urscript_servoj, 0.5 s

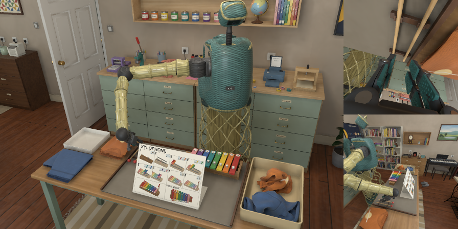R joints 89 90 58 97 105 97 -155, 340 -671 104, -64 24 -73, -35 -93 0, 34. Torso joints 785. Base. Camera 2045 -274 1266, -87 -7 -48, -6 100 -5
servoj([1.5460, 1.5686, 1.0156, 1.6984, 1.8274, 1.6846, -2.7018])
rq_move(178)
set_torso([0.785])
set_base([0.000, 0.000, 0.0000])

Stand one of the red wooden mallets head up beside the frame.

servoj([1.5191, 1.5293, 0.9746, 1.6678, 1.8137, 1.6555, -2.7289])
set_base([0.000, 0.000, -0.0005])
